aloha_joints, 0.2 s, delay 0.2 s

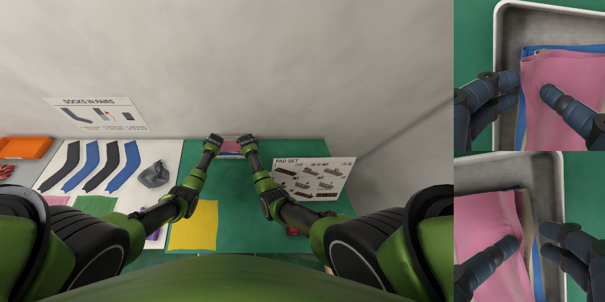R joints -14 19 68 -15 -46 -158, 647 -106 860, 6 0 -100, -100 4 -6, 19, tips 0 -19 146, 12 17 147, -12 17 147. L joints -18 21 65 -18 -46 -152, 648 63 861, 6 -1 -100, 100 3 6, 18, tips 0 18 145, 12 -17 147, -12 -17 147. Torso joints 738. Base. Head 0 58. Camera 104 0 1729, 53 0 -85, 0 -100 0
[-0.318, 0.361, 1.140, -0.323, -0.797, -2.654, 0.15, 0.000, 0.018, 0.145, 0.012, -0.017, 0.147, -0.012, -0.017, 0.147, -0.237, 0.324, 1.194, -0.256, -0.795, -2.756, 0.15, 0.000, -0.019, 0.146, 0.012, 0.017, 0.147, -0.012, 0.017, 0.147, 0.738, 0.000, 0.000, 0.000, 0.001, 1.013]

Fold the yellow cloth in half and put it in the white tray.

[-0.328, 0.301, 1.294, -0.304, -0.893, -2.681, 0.15, 0.000, 0.018, 0.145, 0.012, -0.017, 0.147, -0.012, -0.017, 0.147, -0.246, 0.265, 1.343, -0.242, -0.888, -2.777, 0.15, 0.000, -0.019, 0.146, 0.012, 0.017, 0.147, -0.012, 0.017, 0.147, 0.738, 0.000, 0.000, 0.000, 0.001, 1.013]
